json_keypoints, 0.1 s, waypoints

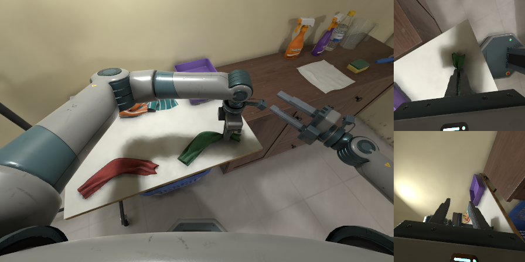R 541 -281 1001, 74 68 0, 0 0 -100, 57. L 496 -119 854, 0 0 -100, -100 -2 0, 7. Base. Head 0 56. Camera 126 -3 1444, 56 0 -83, 0 -100 0
{"right": {"points": [452.6, -362.1, 1001.3, 540.9, -280.7, 1039.5, 540.8, -280.9, 962.6]}, "left": {"points": [496.5, -119.0, 974.3, 483.1, -119.6, 854.3, 509.6, -119.0, 854.3]}, "base": [0.0, 0.0, 0.000], "head": [0.000, 0.977]}

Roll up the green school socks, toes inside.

{"right": {"points": [453.1, -361.7, 1001.7, 541.4, -280.2, 1039.9, 541.4, -280.4, 963.1]}, "left": {"points": [493.0, -109.3, 1022.7, 480.9, -111.8, 902.8, 504.7, -107.0, 902.7]}, "base": [0.0, 0.0, -0.001], "head": [0.013, 0.972]}
